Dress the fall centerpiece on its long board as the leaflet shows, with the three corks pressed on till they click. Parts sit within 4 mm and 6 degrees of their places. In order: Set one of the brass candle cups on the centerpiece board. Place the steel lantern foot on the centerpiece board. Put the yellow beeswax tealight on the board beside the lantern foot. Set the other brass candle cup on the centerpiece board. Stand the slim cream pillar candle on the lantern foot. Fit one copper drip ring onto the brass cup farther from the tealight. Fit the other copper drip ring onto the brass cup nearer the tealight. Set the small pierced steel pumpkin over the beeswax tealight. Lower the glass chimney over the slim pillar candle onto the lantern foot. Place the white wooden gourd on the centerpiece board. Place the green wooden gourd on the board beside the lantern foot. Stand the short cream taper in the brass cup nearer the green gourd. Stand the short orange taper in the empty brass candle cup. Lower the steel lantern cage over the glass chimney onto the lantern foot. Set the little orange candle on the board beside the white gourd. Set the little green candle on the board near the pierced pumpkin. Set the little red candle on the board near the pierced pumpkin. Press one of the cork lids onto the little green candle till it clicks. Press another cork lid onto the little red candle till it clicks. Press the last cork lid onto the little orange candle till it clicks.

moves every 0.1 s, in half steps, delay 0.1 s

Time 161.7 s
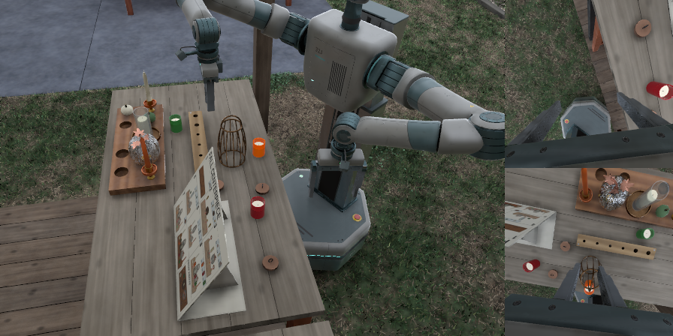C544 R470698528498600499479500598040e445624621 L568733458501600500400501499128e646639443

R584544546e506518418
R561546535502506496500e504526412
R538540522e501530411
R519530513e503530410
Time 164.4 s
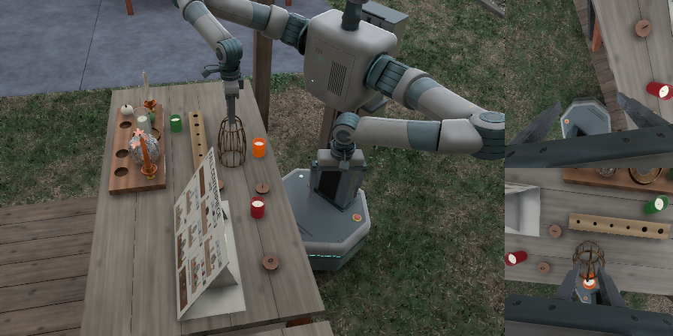C544 R484718536500600500485500599040e443630619 L568733458501600500400501499128e646639443

hold
R498496504499500498460
R498496504
hold
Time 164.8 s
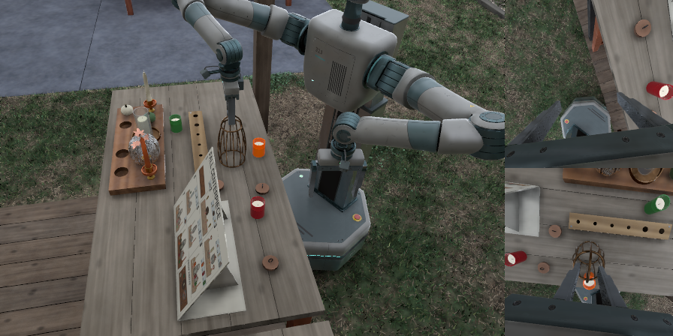C544 R484718536500600500485500599032e443630619 L568733458501600500400501499128e646639443

hold
R496492505
R496470505500502500500
R492442506e520484427
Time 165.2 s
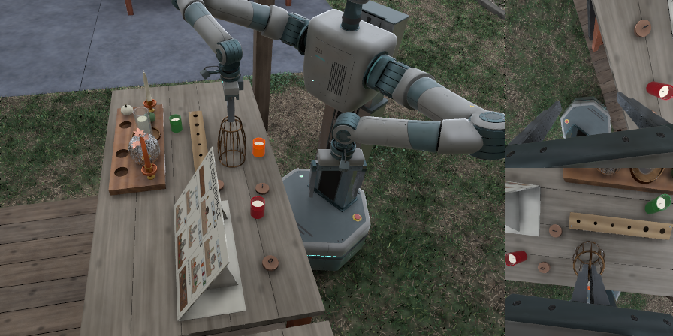C544 R484718536500600500485500599006e443631620 L568733458501600500400501499128e646639443

R484406509500508500500
R474380511500512500500
R455370517500522500500
R439372521500528500500e522462465
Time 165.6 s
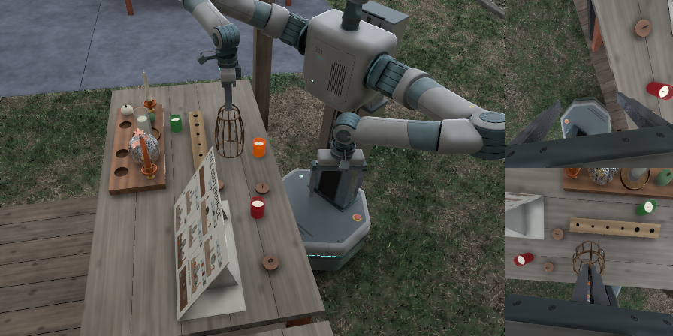C544 R482703537500600500490500600006e445625624 L568733458501600500400501499128e646639443

R422382525500536500500e519468467
R413392529500542500500e517472466
R407406531501546502500e512480462
R403420532501546502500e511482456
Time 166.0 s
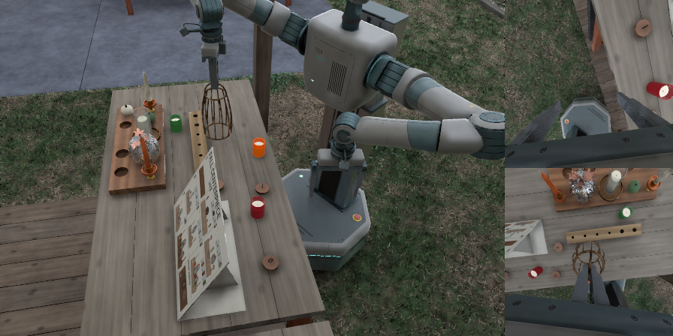C544 R469684540501600500512500599006e447618633 L568733458501600500400501499128e646639443

R400432531501546502500
R400442531500548500500
R400450531500548500500
R400456531500548503500
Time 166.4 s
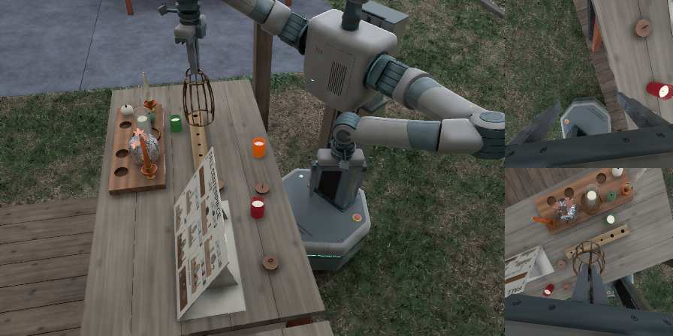C544 R453673545501600500539499592006e449616639 L568733458501600500400501499128e646639443

R401462533500548503500
R401468530500548503500e501494431
R403474532500548500500e500494427
R401480530501548502500
